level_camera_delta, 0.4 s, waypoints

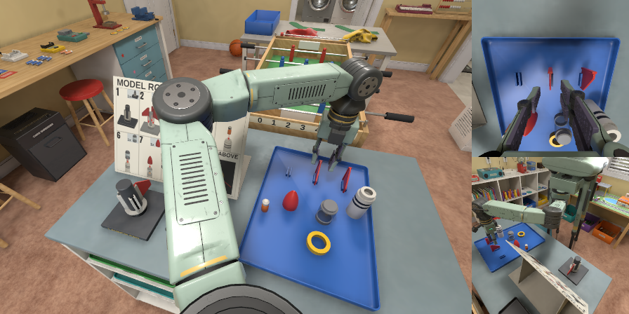R 254 454 439, 0 100 0, 94 0 -34, 36. Base. Head 3 45. Camera 550, 0 71 71, 100 0 0

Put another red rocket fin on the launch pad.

R500518500500500500500 E499500
